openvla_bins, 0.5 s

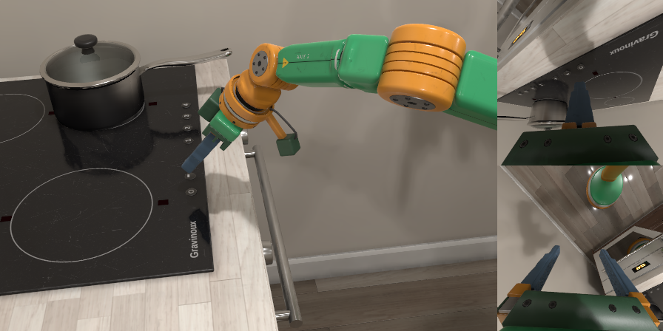R 425 -347 1029, 4 79 61, -62 50 -61, 80. L -85 -4 870, -53 51 68, -36 59 -73, 0. Camera 1495, -4 -79 -61

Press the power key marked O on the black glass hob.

128 128 128 128 128 128 255 124 148 142 128 128 128 0
